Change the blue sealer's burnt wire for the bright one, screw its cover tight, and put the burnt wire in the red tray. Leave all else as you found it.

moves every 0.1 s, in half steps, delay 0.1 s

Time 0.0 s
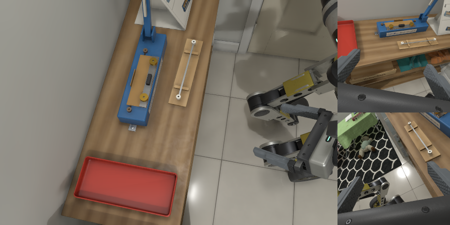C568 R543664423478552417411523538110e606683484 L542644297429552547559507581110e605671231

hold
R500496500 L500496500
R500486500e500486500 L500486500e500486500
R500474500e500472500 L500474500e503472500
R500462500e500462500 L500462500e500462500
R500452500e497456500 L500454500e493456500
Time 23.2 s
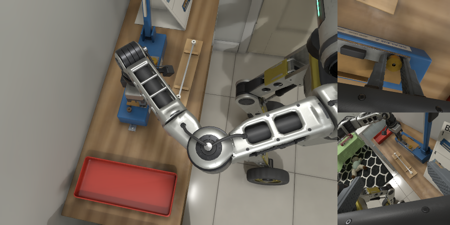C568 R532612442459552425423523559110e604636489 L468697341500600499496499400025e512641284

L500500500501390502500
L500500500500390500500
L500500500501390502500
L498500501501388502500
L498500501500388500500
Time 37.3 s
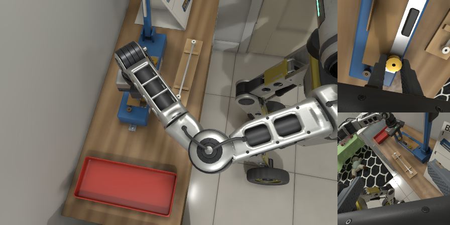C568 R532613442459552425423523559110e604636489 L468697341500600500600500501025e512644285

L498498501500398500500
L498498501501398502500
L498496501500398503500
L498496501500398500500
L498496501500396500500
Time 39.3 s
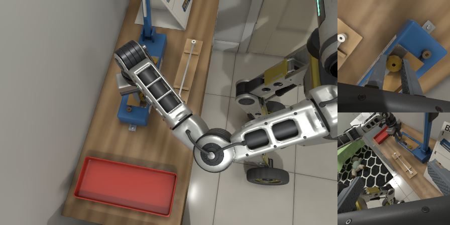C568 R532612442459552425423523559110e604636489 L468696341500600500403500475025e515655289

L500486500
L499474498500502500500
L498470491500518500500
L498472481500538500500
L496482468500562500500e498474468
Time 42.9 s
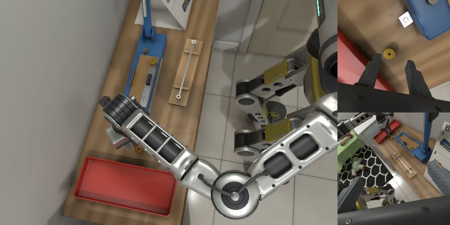C568 R532612442459552425423523559110e604636489 L464695309500600500588500547042e522644264

L512482581499592498500
L513496586499594498500
L513498586500596500500
L514500587502596499500
L513500589502594499500
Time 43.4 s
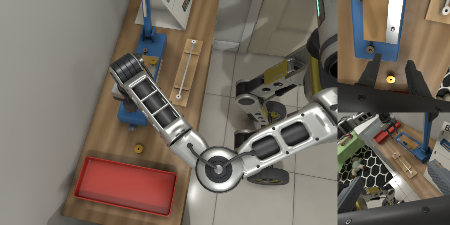C568 R532612442459552425423523559110e604636489 L468691331500600500592500461042e515641275

L513502586500594500500
L513500586500596500500
L513500586500596500500
L514500587501596502500
L514500587501594502500
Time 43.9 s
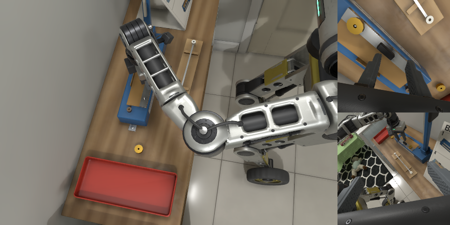C568 R532612442459552425423523559110e604636489 L471691355500600499526499403042e510639292

L511504580500590500500
L510514568500582500500
L507524548502562499500
L504532522500536500500
L501528504500518500500
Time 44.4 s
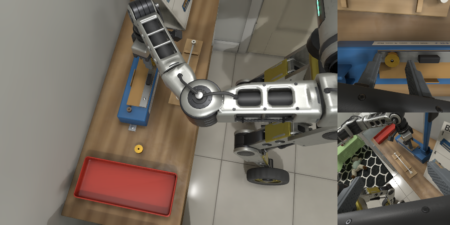C568 R532613442459552425423523559110e604636489 L474695373500600500456500410042e508639309

hold
L500502500
hold
hold
L500500500500500500475
hold
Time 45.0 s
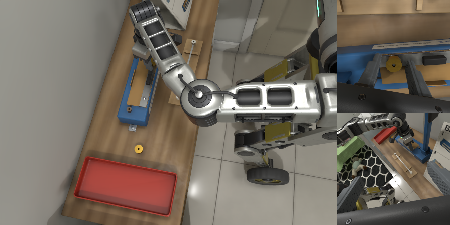C568 R532612442459552425423523559110e604636489 L474698373500600500452500412042e509640310

hold
hold
L500500500500474500500
L500500500500432500491
L500500500501402502500
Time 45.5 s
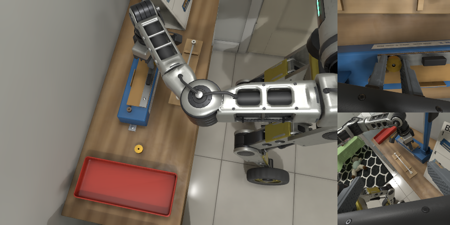C568 R532612442459552425423523559110e604636489 L474698373500600500458500409024e509640310

L500500500501394502500
L500500500500392500500e504514499
L500500500500392500500
L500500500500392500500
L500500500500392500500
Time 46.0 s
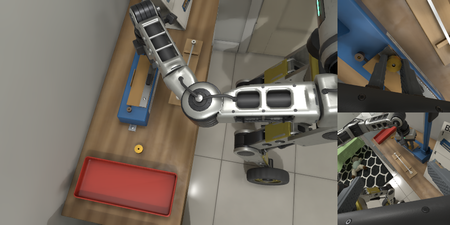C568 R532612442459552425423523559110e604636489 L474698373500600500552500414023e509643310

L500500500500392500500
L500500500500392500500
L500500500500392500500
L500500500500392500500e506516501
L500500500500392500500
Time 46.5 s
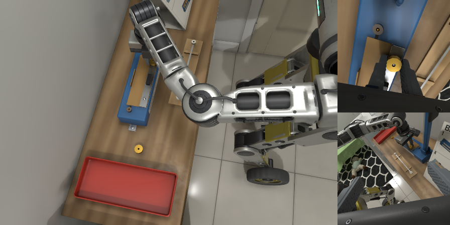C568 R532613442459552425423523559110e604636489 L474698373500600500600500499023e510645311

L500500500500392500500
L500500500500392500500
L500500500500394500500
L500498500500394500500
L500498500500392500500e506518505
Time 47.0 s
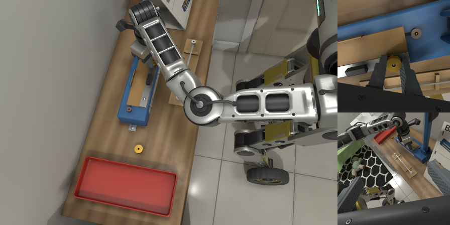C568 R532612442459552425423523559110e604636489 L474698373500600500553500585023e511648311

L500498500500392500500
L500498500500392500500
L500498500500392500500
L500498500500392500500
L500498500500392500500
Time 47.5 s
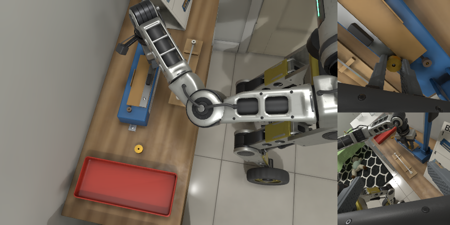C568 R532612442459552425423523559110e604636489 L474698373500600500456500590023e513653313

L500498500500392500500
L500498500500392500500e510518513
L500498500500392500500
L500498500500418500500
L500498500500460500500
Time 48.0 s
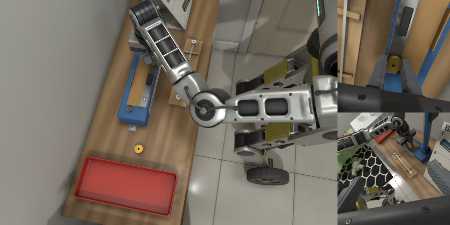C568 R532612442459552425423523559110e604636489 L474697373500600500400500509023e515657315

hold
hold
L500498500500500500515
hold
hold
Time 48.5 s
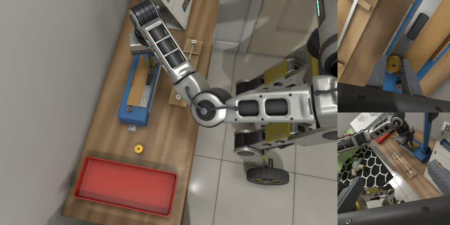C568 R532613442459552425423523559110e604636489 L474697373500600500400500491037e515658316

hold
L500502500499508498500
L500502500500548500500
L500500500500590500500
L500498500500606500500
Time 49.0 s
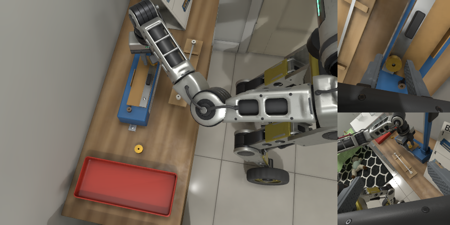C568 R532613442459552425423523559110e604636489 L474697373500600500400500506038e515657315

L500500500500610500500
L500500500500610500500
L500500500500610500500
L500500500500610500500e495490494
L500500500500610500500
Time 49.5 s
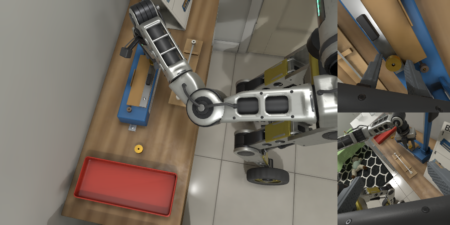C568 R532612442459552425423523559110e604636489 L474697373500600500454500589038e512652313

L500500500500610500500
L500500500500612500500
L500500500502612499500
L500500500500610500500
L500500500500610500500
